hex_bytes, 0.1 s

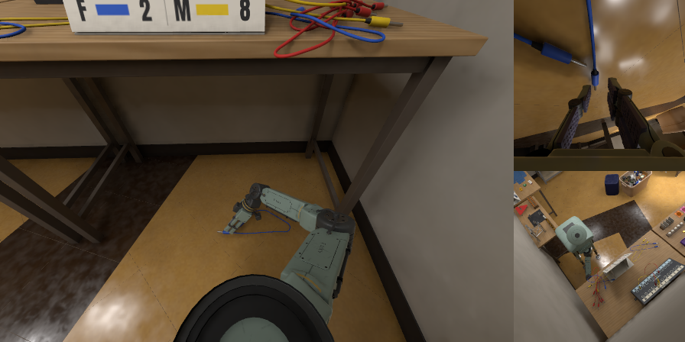R -123 852 440, -56 80 -22, -3 -28 -96, 28. Base. Head -2 47. Camera 912, 0 73 68, 100 0 0

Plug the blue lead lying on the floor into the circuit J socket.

8157DC8657E17BA839C49800800800800800
